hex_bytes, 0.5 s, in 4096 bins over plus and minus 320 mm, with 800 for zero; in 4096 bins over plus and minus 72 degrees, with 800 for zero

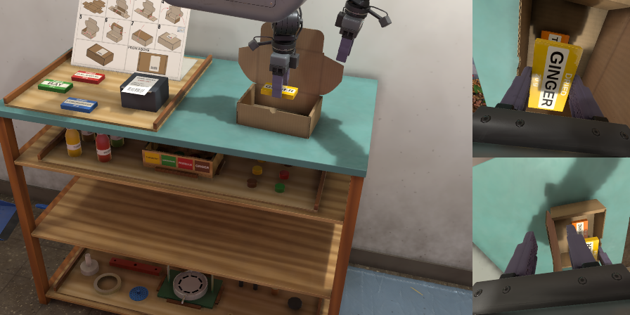R 329 635 1523, -13 99 5, -36 0 -93, 44. L 149 742 1501, 0 100 0, 35 0 94, 54. Base. Camera 860, 1 55 83, 100 -2 0

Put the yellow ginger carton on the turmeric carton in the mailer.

8008008008008008008747FF80688080080080074B800800800
